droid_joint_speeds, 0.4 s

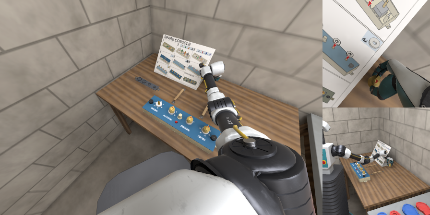R joints 41 38 45 6 -61 40, 514 -673 39, 0 0 -100, 49 -87 0, 26, tips 15 26 124, 24 67 125, 6 67 125, -10 40 60, -21 39 54. Torso joints 347. Base. Head -25 52. Camera 77 -38 618, 53 -26 -81, -42 -91 1

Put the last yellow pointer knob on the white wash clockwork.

[0.07, 0.15, 0.46, 0.12, -0.53, -0.07, 0.89, 0.001, 0.011, -0.006, -0.001, -0.008, -0.002, 0.001, -0.006, -0.003, 0.000, 0.002, -0.003, -0.001, 0.002, -0.003, 0.000, 0.000, 0.000, 0.000, 0.00, 0.00]
